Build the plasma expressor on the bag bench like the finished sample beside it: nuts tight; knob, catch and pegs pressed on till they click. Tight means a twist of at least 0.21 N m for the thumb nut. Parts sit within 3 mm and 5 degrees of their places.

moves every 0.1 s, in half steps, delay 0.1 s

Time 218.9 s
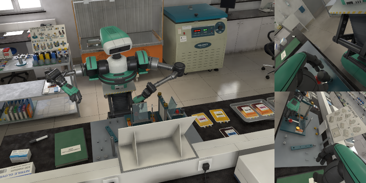C532 R387721578500600500595500469027t515526624i524567625m507567625r490540566l479539559e328708649 L489773629499600504600501496039t515480625i524426626m506426626r490459566l479460559e573720681

L501436503500492500500t500494500i500507500m501506500
L500426500500486500500t500494500i500507500
L504410484500472500500t500498499i500503499m500502499
L508400463500458500500t501491498i499506499m499504499r500500499e503464504
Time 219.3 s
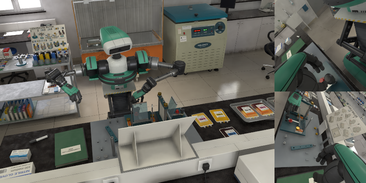C532 R387721578500600500595500469027t515526624i524567625m507567625r490540566l479539559e328708649 L489760629499600504600501502027t515474625i524433626m507431626r490459566l479460559e573716682

L514404433500442500500t500499500i500501500m500502500r500500501e499464493
L518418408498434499500e492466476
L524442389498428499500r500500501
L527464379498426499500t500501500i500499500
